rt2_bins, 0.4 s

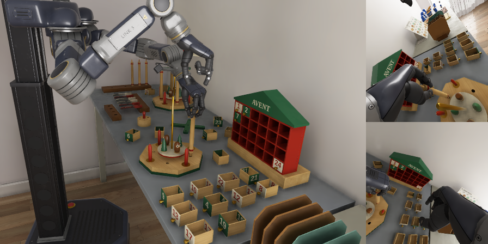R 483 -451 372, 0 0 -100, 100 0 0, 22, tips 15 21 124, 15 73 126, 7 43 74, -10 40 66, -21 39 59. L 510 -279 206, 3 -3 -100, -61 79 -4, 6, tips 15 -36 124, 24 -52 124, 6 -61 125, -10 -43 56, -22 -42 51. Base. Camera 293 -1262 568, 17 91 -37, 98 -17 4

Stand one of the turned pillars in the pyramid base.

0 128 128 128 128 128 128 195 128 128 128 128 128 128 128 128 128 128 128 128 128 128 128 127 127 126 130 126 130 255 128 128 128 128 128 128 128 128 128 128 128 128 128 128 128 128 128 128
